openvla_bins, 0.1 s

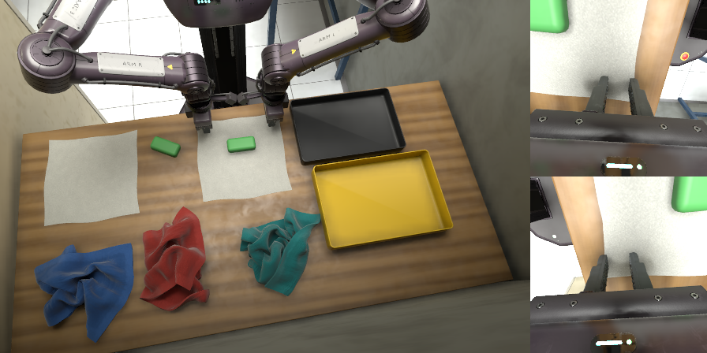R -181 -159 1107, -3 33 94, 15 93 -32, 28. L 17 -182 1122, -3 33 94, -15 -94 32, 27. Base. Camera 1012, 3 -33 -94

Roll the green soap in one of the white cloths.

128 128 128 128 128 128 59 128 128 128 128 128 128 57 128 128 128
